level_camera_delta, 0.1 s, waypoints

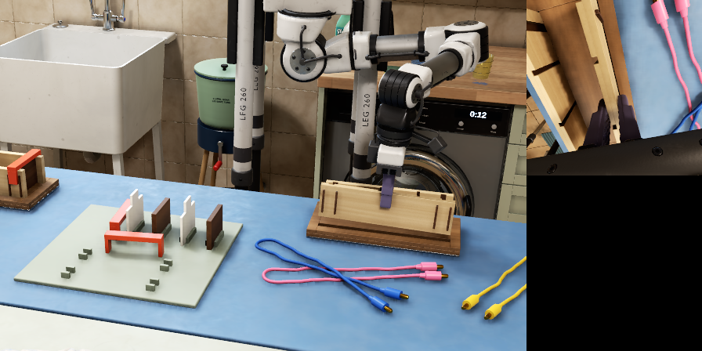R 254 626 1358, -3 100 1, -23 0 -97, 12. Base. Camera 721, 1 39 92, 100 -2 0

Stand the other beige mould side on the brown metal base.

R499504500500500500488 B500500500
